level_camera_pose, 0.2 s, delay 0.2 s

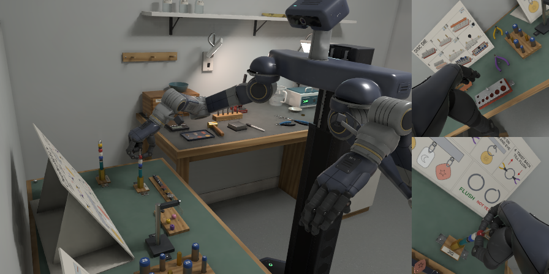R -206 502 1053, -11 99 -4, -84 -11 -53, 3, tips 18 34 106, 19 58 108, 6 45 64, -10 42 57, -22 41 52. L 268 385 584, 0 100 0, 88 0 48, 96, tips 15 12 123, 21 -106 124, 4 -106 125, -13 -107 122, -28 -104 102. Base. Camera 617, 2 36 93, 100 -5 0
R449625513489599496416489447003t500500500i500500500m500500500r500500500l500500500 L567596396500600500588500548096t500500500i500500500m500500500r500500500l500500500 B500500500

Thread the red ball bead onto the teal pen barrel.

R449626513489599496416489447000t501504498i501496499
